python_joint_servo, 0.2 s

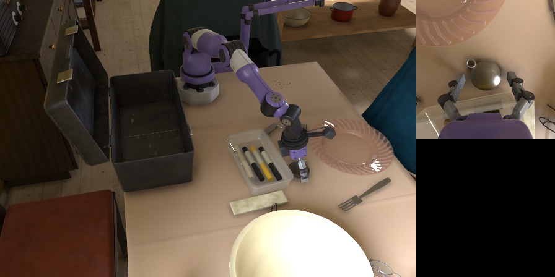R joints -16 68 42 -33 61 -40, 438 211 14, 2 28 -96, 100 -8 0, 79. Camera 1054 -183 763, -72 15 -68, 21 98 0
arm.servo_j([-0.276, 1.185, 0.730, -0.572, 1.056, -0.695])
arm.gripper.move(0.079)

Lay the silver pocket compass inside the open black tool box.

arm.servo_j([-0.277, 1.184, 0.739, -0.561, 1.048, -0.705])
